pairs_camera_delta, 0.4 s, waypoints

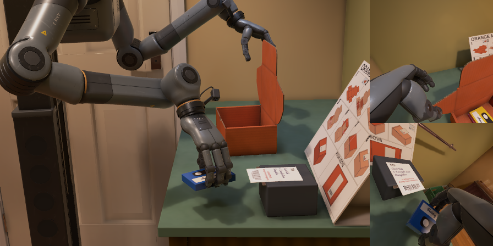R 62 114 1155, 3 95 30, 47 25 -85, 62, tips 17 6 124, 27 85 125, 6 85 125, -16 85 121. L 237 -217 1663, 5 98 -19, -100 5 -4, 47, tips 16 -15 124, 26 -79 125, 6 -79 125, -15 -79 121. Base. Camera 544, -4 -95 -31

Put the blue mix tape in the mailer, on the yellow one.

R: position x=+10 y=-56 z=+51 rotation rx=-1.0 ry=-27.7 rz=-8.4 grip=-15 thumb thumb_x=+1 thumb_y=+13 thumb_z=+0 index index_x=-1 index_y=-7 index_z=+0 middle middle_x=+0 middle_y=-4 middle_z=+0 ring ring_x=+0 ring_y=-2 ring_z=+0 | L: position x=+0 y=+0 z=+0 rotation rx=+0.0 ry=+0.4 rz=-0.1 grip=-1 thumb thumb_x=+0 thumb_y=+0 thumb_z=+0 middle middle_x=+0 middle_y=+0 middle_z=+0 ring ring_x=+0 ring_y=+0 ring_z=+0 | base forward=+0 left=+0 turn_left=+0.0
